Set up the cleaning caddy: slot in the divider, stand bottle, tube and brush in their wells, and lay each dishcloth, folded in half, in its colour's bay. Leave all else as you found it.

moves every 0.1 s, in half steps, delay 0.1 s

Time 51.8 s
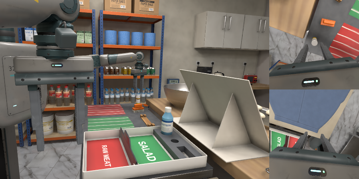C511 R463549337500600501409500458060e415499269 L508571590500600500429500430055e424515586

hold
L496520495
L496542492
L497562491
L498568492
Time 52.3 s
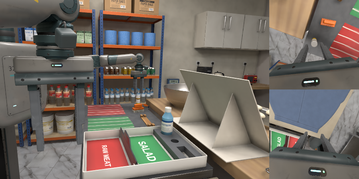C511 R463549337500600501409500458060e415499269 L508575589500600500429500430055e423515587

L498558496
L497546498
L497524498
L497510498
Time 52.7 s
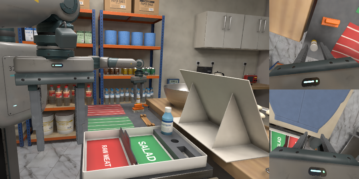C511 R463549337500600501409500458060e415499269 L508585589500600500429500430055e423516587

hold
L498498499501500498472
hold
hold
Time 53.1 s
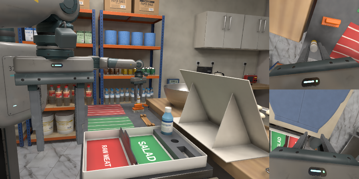C511 R463549337500600501409500458060e415499269 L508586589500600500429500430032e423517587

hold
L498492499
L498468496500500500495
L499438490
L500408467
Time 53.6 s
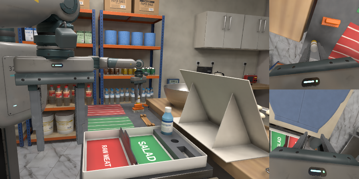C511 R463549337500600501409500458060e415499269 L508584589500600500429500430031e423517587

L505396438
L510410406e529470488
L513434379e536466485
L514458363e544464484
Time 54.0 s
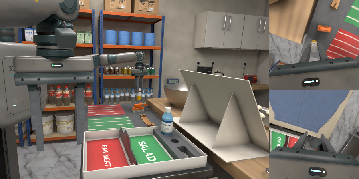C511 R463549337500600501409500458060e414499269 L510569578501600501429501430031e424514586

L514472358e547460480
L514478356
L515478354
L515478354
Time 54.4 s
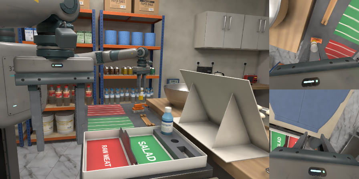C511 R463549337500600501409500458060e415499269 L513564555500600501429501430031e432508583

L515478354
L515480354
L515480354e577448448
L515480354e580446440
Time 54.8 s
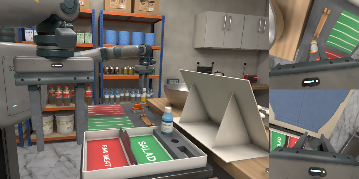C511 R463549337500600501409500458060e415499269 L515561531500600501429501430031e442501578

L515480354e582448434
L515478354e582450427
L515478354e581450421
L517478355
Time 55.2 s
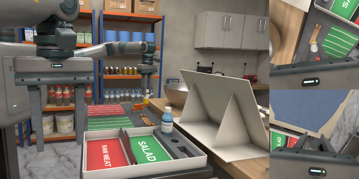C511 R463549337500600501409500458060e415499269 L518558506500600501429501430031e456492567

L514480356
L515480357
L515480357e574462395
L517478355e570464390
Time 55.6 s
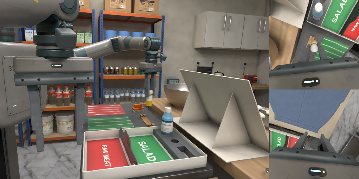C511 R463549336500600501409500458060e415499269 L521555482500600501429501430031e469484552

L515480357e564464384
L515480357e562474380
L517482358e557478377
L523492360e555488373
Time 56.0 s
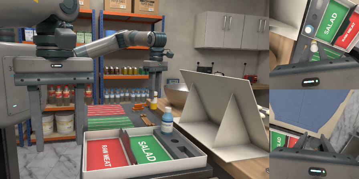C511 R463549336500600501409500458060e414499269 L524551458500600501429501430031e480478534

L534510365e553500369
L549538382
L564562406
L573584440
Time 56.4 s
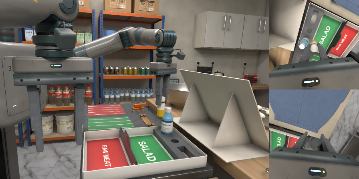C511 R463549336500600501409500458060e414499269 L531554436499600501429500430031e489477512

L574594472
L560582496
L542560509
L525536509
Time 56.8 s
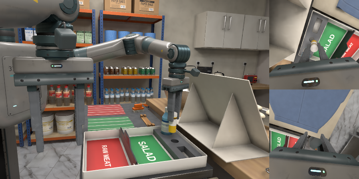C511 R463549336500600501409500458060e414499269 L542568430499600501429500430031e495487500

L513520509
hold
hold
hold
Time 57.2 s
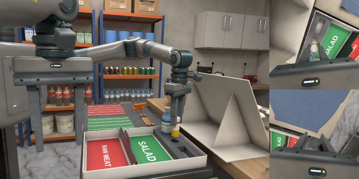C511 R463549336500600501409500458060e414499269 L545572431500600500429500430031e496490500

hold
hold
hold
L498498503
L498500506
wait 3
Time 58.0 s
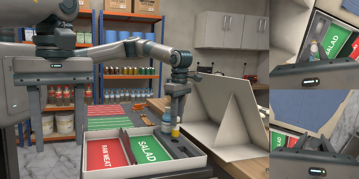C511 R463549336500600501409500458060e414499269 L545572431500600500429500430031e496491500

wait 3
L497508501497500501500
L496518499494500501500
L497526501
L497526501
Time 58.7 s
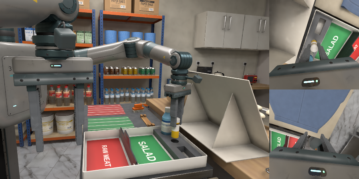C511 R463549336500600501409500458060e414499269 L545574431500600499429499430031e496492501

L499524502
L499524502
L499528502
L499534502
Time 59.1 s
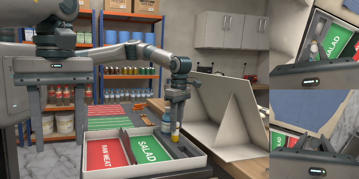C511 R463549336500600501409500458060e414499269 L545579431500600498429498430031e497494501

L499534502e503518495
L497528501e503516495
L497516501e502508494
hold
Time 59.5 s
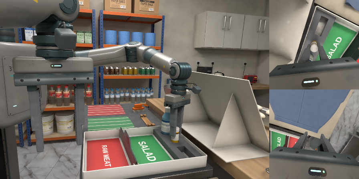C511 R463549336500600501409500458060e414499269 L545584431500600498429498430031e497497501

hold
hold
hold
L498500503500500500517
hold
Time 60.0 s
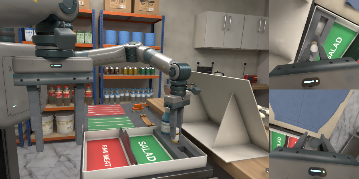C511 R463549336500600501409500458060e414499269 L545585431500600498429499430031e497497501

hold
hold
L499484502
L499456502
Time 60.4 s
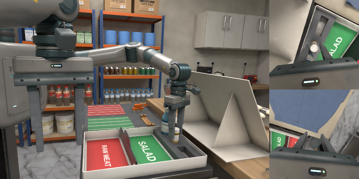C511 R463549336500600501409500458060e414499269 L545585431500600498429499430048e497497501

L497422508
L495392516498496499500
L489376531500492500500
L482372548500486500500
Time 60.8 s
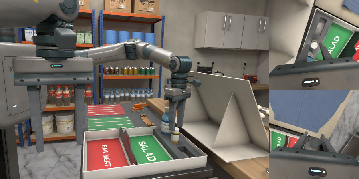C511 R463549336500600501409500458060e414499269 L545575432500600498429499430048e496492502

L476386573500480500500e467438557
L470408596499474502500e460448579
L466434614501470503497
L461462628501466503500
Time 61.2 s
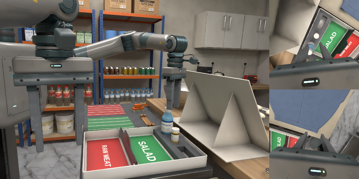C511 R463549336500600501409500458060e414499269 L542556442501600498437499423048e490481512

L460484634502464501500
L460502637502462501500
L460514634502462501500
L460520634501462503500e442516603
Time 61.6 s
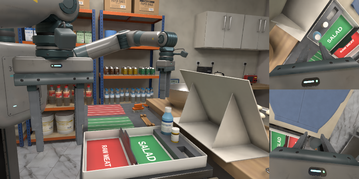C511 R463549336500600501409500458060e414499269 L535551464501600498454498411045e481479531

L458522633502462501497
L458522633502462501500
L458524633502464501500
L460524634502464501500
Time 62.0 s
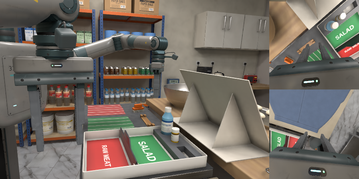C511 R463549336500600501409500458060e414499269 L529555486501600498474498403042e471482550

L460524634502464501500
L460522634502462501500e426540576
L458522633502462501497e421540572
L458522633502462501500
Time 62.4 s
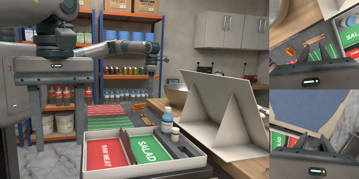C511 R463549337500600501409500458060e414499269 L523559508500600499495499400042e458490565

L459522631502462501500
L461524632502464501500
L461522632502464501500
L458522633502464501500
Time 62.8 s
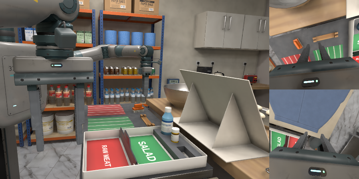C511 R463549337500600501409500458060e414499269 L516563530500600499517499402039e444498576

L461528625503464499500
L465538611503468499500
L472546582503476499500
L482544548502486501500
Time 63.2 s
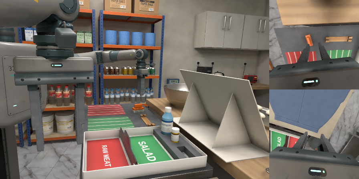C511 R463549337500600501409500458060e414499269 L510568552500600499537499407039e431508584

L490536522
L496522507
L497512501
hold
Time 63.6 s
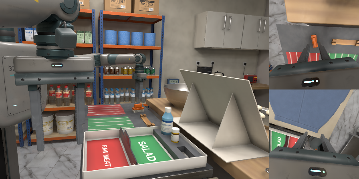C511 R463549337500600501409500458060e415499269 L508575558500600499543500410039e427512585

hold
hold
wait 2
L498498496
L499496494
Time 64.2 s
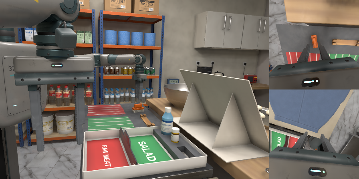C511 R463549337500600501409500458060e415499269 L508576558500600500543500410039e427512585

hold
L498496496
hold
hold
hold
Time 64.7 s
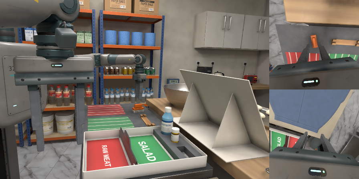C511 R463549337500600501409500458060e415499269 L508576558500600500543500410039e427512585

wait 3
L497520498501498498500
L497544498501496498500
L495564497
L497568498500496500500
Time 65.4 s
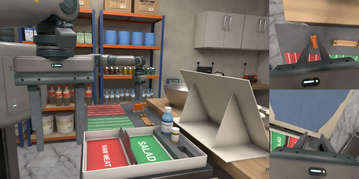C511 R463549337500600501409500458060e415499269 L508580558500600500544500410039e427513585

L497558498
L497546498
L497526498
hold
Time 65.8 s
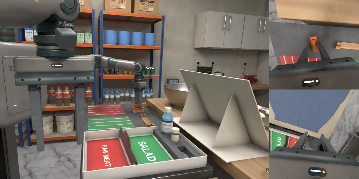C511 R463549337500600501409500458060e415499269 L508590557500600500545500411039e428514585

hold
L498498499500500500461
hold
hold
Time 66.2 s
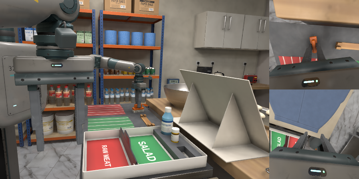C511 R463549337500600501409500458060e415499269 L508591557500600500545500411015e428514585

hold
L498492499
L497470493500502500500
L499446480500506500500
L503438442500518500500
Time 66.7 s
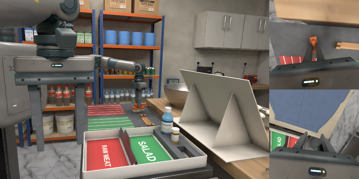C511 R463549337500600501409500458060e415499269 L508589557500600500545500411015e428514585

L507446402500532500500
L510464372500542500500
L512476359500546500500
L511484356498548499500
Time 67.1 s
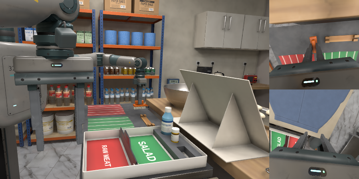C511 R463549337500600501409500458060e415499269 L509581541500600501528501404015e433510583

L509486355498548499500
L509486355498548499500e590458444
L509486355497546501500e592454436
L510484354497546501500
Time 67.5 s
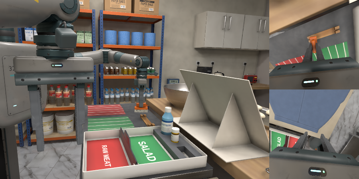C511 R463549337500600501409500458060e415499269 L511579518501600501501501400015e447504576

L510484354497546501500
L509486355500548500500
L509486355500548500500e593466406
L511486356500548500500e589466401
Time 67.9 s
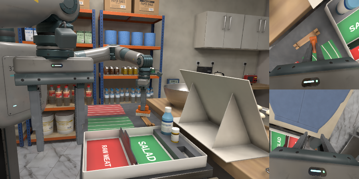C511 R463549337500600501409500458060e415499269 L514577493500600500474500404015e462497563

L511486356498548499500e585468393
L511486356498546499500
L511486356498546499500
L511486356498546499500
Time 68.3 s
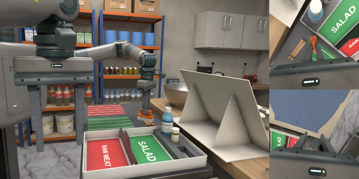C511 R463549336500600501409500458060e414499269 L516575469500600501448501414015e477492546

L511486356497548501500
L510486358498548499500e558490375
L510486358498548499500e552492371
L511486356498548499500e545494369
